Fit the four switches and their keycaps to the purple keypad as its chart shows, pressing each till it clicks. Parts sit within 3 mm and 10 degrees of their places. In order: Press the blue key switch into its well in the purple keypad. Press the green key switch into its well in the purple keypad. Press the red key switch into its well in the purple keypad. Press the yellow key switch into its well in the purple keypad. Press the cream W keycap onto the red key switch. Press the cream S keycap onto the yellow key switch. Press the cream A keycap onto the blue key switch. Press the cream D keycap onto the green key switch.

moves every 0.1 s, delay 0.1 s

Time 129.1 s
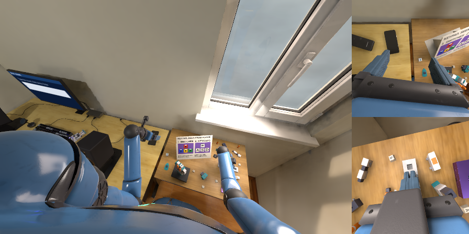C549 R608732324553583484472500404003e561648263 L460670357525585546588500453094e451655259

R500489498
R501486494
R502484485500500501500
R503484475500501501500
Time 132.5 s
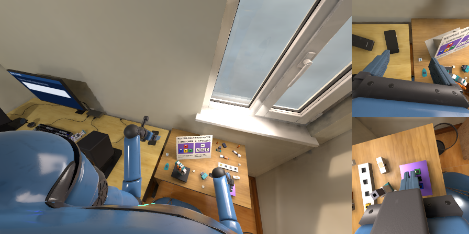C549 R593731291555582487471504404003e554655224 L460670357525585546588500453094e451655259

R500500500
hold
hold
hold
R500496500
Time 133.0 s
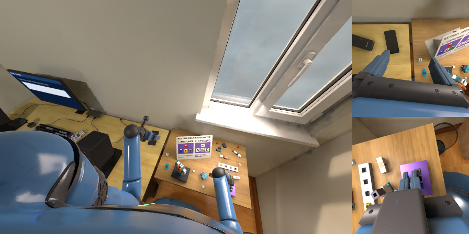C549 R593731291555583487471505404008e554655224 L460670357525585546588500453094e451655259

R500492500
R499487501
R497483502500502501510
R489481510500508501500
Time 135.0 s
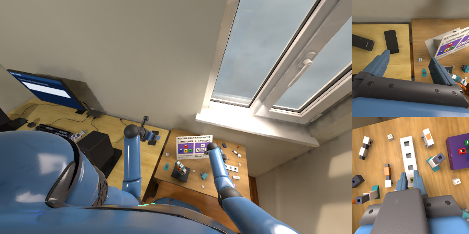C549 R590728329553583485472500404018e556648264 L460670357525585546588500453094e451655258

R500507499
R500508500
R500507500
R500506500
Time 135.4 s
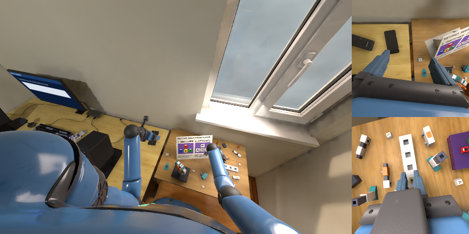C549 R590731329553583485472500404018e556647265 L460670357525585546588500453094e451655258

R500504500
hold
R500500500
R500500500500500500482
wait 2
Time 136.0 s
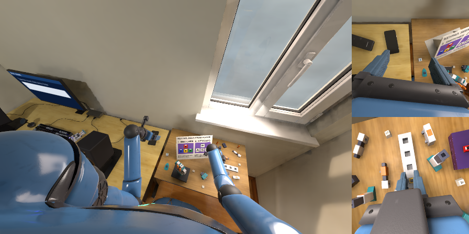C549 R590732329553583485472500404018e556647266 L460670357525585546588500453094e451655259

hold
hold
hold
hold
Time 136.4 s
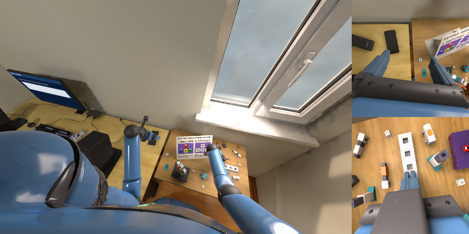C549 R590732329553583485472500404003e556647266 L460670357525585546588500453094e451655258

hold
R500496500
R500492500
R500486499
R501482499500498500500
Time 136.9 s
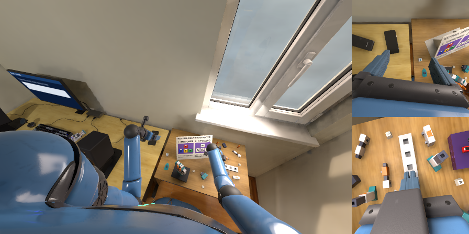C549 R590730329553584485472500404003e556647265 L460670357525585546588500453094e451655258

R505484499500490502500
R511488498500481504500
R515494497500472506500
R517499497500467507500
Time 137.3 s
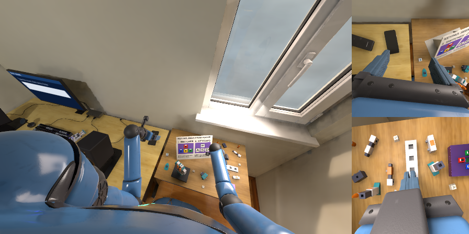C549 R593724328551585493487500401003e557651256 L460670357525585546588500453094e451655258

R515500498500465506500
R513499498499465506500
R510498497498465505500
R508497497497466504500
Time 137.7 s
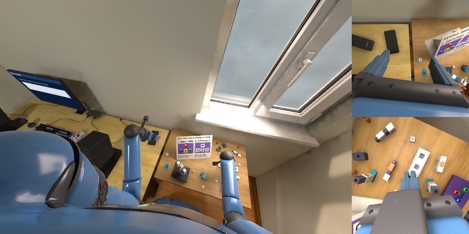C549 R599723327539590517539500408003e557654242 L460670357525585546588500453094e450655259

R507496496497466503500
R505494495497466502500
R503493492498466501500
R502492490499466501500
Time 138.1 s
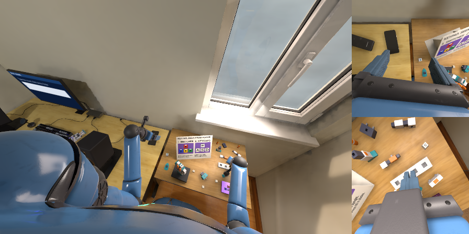C549 R602721325522593529580500440003e558655236 L460670357525585546588500453094e451655258

R499492487499465500500
R497493484500464499500
R495494480502463499500
R493495476504464500500
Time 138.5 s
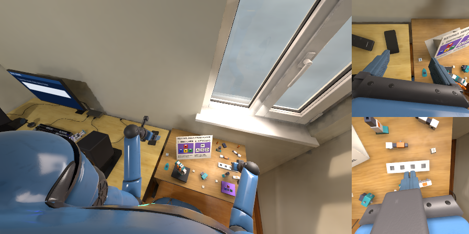C549 R602718320504593536599500489003e557655232 L460670357525585546588500453094e450655258

R490497473504464501500
R488499471505464502500
R485502469505464503500
R484504469505464504500
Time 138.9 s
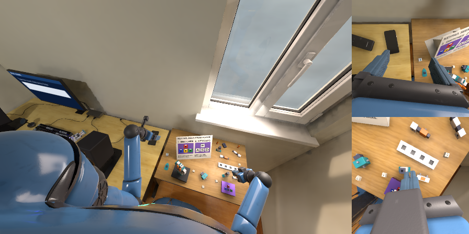C549 R598716308481590538590500543003e554655228 L460670357525585546588500453094e451655259

R483507470504464504500
R483510471504465504500
R485512475503469504500
R488513481501475504500
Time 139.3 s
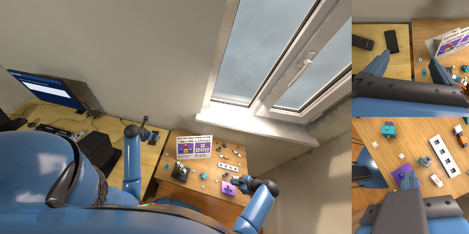C549 R591719294457586528554500584003e554655228 L460670357525585546588500453094e451655259

R492515488500483502500
R495515493500491501500
R498513497500496500500
R500508499
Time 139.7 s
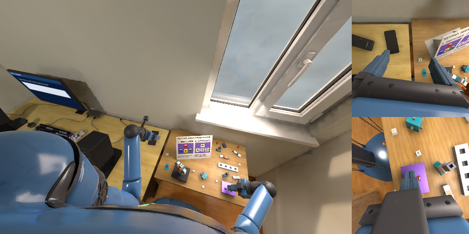C549 R586726288447583516530500596003e557655231 L460670357525585546588500453094e450655258

R500504500
R500501500
hold
hold
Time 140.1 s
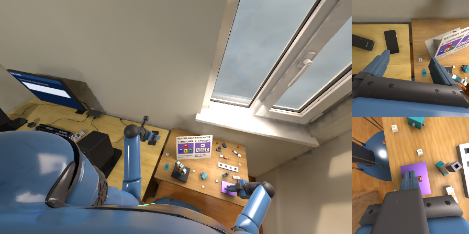C549 R586728288447584516528500596003e558655231 L460670357525585546588500453094e451655259

R500500500498500502500
R500501500496500503500
R500502501497500502500
R500504500
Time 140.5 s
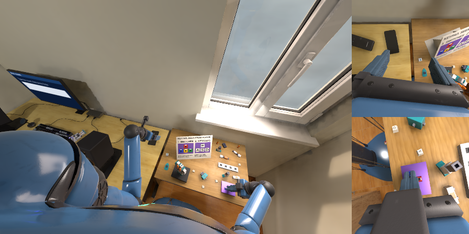C549 R587728288445583513528503596003e560655233 L460670357525585546588500453094e451655259

R500504500
R500503500
R500503500
R500504500
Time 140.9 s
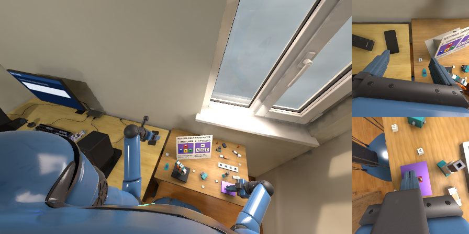C549 R586730288445582512528505596003e560655233 L460670357525585546588500453094e450655258

R500503500
R500503500
hold
hold
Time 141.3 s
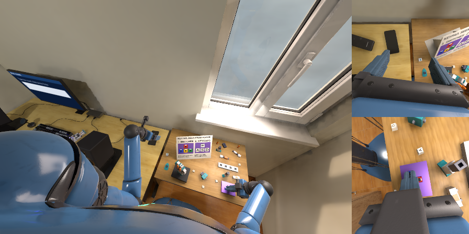C549 R587731288445582513528504596003e561655234 L460670357525585546588500453094e451655259

R500500500500500500515
R500499500500500500506
R500498500
hold
hold
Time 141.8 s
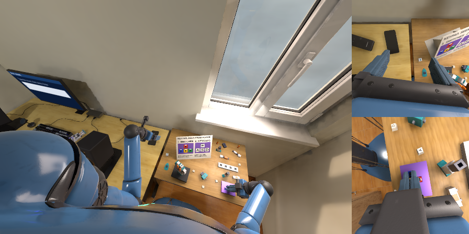C549 R586731288445582513528504596008e561655233 L460670357525585546588500453094e450655258

hold
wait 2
R500497500
R499493500
R497489502
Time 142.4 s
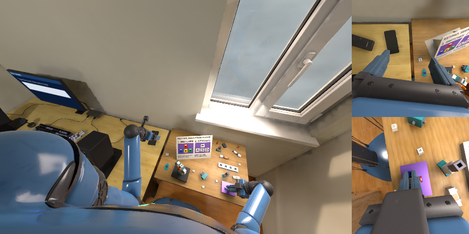C549 R586730288445582513528504596008e560655233 L460670357525585546588500453094e450655258

R492487505500500500522
R482487510501500501500
R472489515501501502500
R462491521502501503500
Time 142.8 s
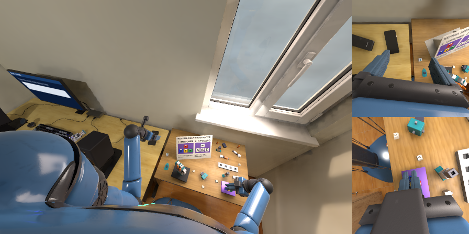C549 R582725291444582513528504596008e558655231 L460670357525585546588500453094e450655259

R455493525502501503500
R453496526502501503500
R453497526503502503500
R453498527503502504500
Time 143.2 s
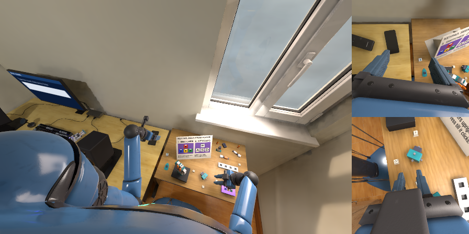C549 R563722301442580515529503596030e554655228 L460670357525585546588500453094e451655259

R452499527503501504500
R452499527503501503500
R455500526502502503500
R464506521502502503500
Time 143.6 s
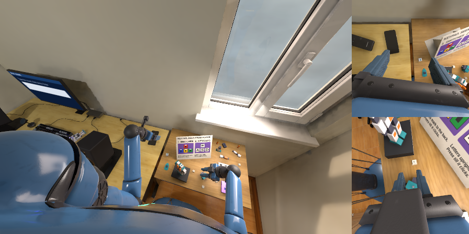C549 R542721313439577519531501595030e554655228 L460670357525585546588500453094e450655259

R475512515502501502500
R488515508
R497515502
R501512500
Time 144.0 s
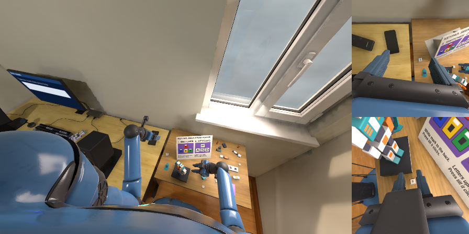C549 R530726319437575521532500595030e555655233 L460670357525585546588500453094e451655258

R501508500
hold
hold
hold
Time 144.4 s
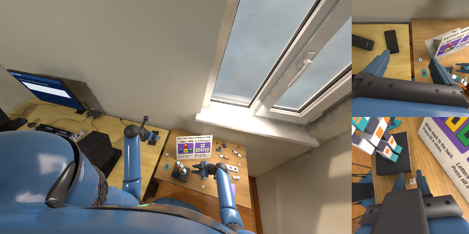C549 R530730320437574522533500595030e555655234 L460670357525585546588500453094e450655259

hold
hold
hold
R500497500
